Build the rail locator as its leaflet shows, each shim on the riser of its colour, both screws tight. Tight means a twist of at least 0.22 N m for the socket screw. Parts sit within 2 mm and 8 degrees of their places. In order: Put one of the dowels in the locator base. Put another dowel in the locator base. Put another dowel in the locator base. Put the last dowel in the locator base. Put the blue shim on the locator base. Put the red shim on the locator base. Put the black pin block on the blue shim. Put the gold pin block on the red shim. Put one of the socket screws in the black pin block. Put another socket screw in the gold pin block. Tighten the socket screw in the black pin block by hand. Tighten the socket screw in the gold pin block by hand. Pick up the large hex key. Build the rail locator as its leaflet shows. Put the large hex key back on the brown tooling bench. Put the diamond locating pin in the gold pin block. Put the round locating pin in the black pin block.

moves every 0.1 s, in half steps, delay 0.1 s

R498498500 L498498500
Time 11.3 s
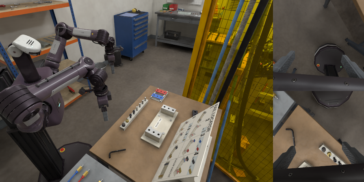C537 R458644395500600500473500596110e413572333 L454642508500600500527500404110e378572517

R498496500 L498496500
R498490500e504490503 L498490500e504492499
R498482500e504482503 L498482500e504482499
R496474499e504472503 L496474499e504474499
R496466499e504466503 L496466499e504468499
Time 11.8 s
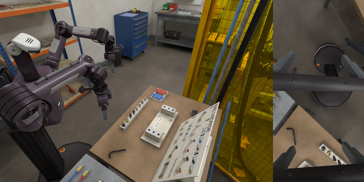C537 R458641395500600500473500596110e413570333 L454639508500600500527500404110e378570516

R498456500e503460505 L498456500e505462497
R498450500e501456506 L498450500e505458495
R498450500e501456506 L498450500e505458495
R498454500e501458504 L498452500e505458495
R498458500e503458505 L498456500e505460497
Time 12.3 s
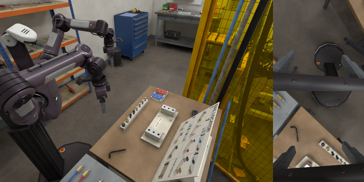C537 R458627395500600500473500596110e413556334 L454626508500600500527500404110e378557516

R498458500e504458503 L496460499e504460499
R498458500e504458503 L496460499e504460499
R496456499e504458503 L498456500e507460497
R496460499e504460503 L498458500e506460499
R498458500e503458505 L498458500e505460497
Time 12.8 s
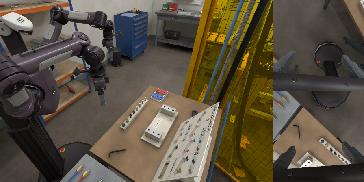C537 R458617395500600500473500596110e413547334 L454615508500600500527500404110e378547516

R498460500e503460505 L496460499e504462499
R498462500e504460503 L496462499e506462499
R498458500e504460503 L498460500e507460497
R496458499e504460503 L498458500e507460497
R496458499e503460505 L498456500e505460497
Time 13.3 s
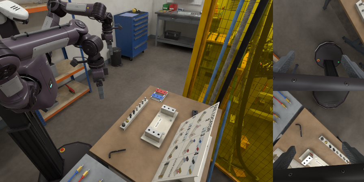C537 R458606395500600500473500596110e413536334 L454604508500600500527500404110e378536516

R498460500e503460505 L496460499e506462499
R498460500e503460505 L496460499e506462499
R498458500e503460505 L498458500e507460497
R498458500e503458505 L498458500e507460497
R496460499e504458503 L496460499e506460499
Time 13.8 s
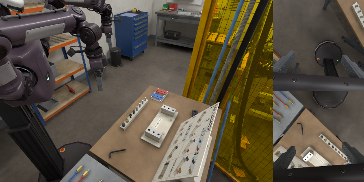C537 R458595395500600500473500596110e413525334 L454593508500600500527500404110e378525516

R496458499e504458503 L496458499e506460499
R498456500e503458505 L498456500e507460497
R498456500e503458505 L498456500e505460495
R496460499e503460505 L496460499e505460497
R496462499e505460503 L496462499e506462499
